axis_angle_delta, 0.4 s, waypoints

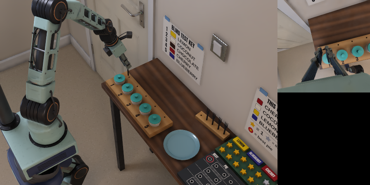R 513 194 945, 36 -1 -93, -2 -100 1, 15. Base. Camera -136 -929 2164, 36 57 -74, 83 -56 -2

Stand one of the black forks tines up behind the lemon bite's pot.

position: 0.2 -0.2 -1.0; rotation: 0.82 0.57 0.04 0.7; gripper: 1.1
base: 0.0 0.0 0.0
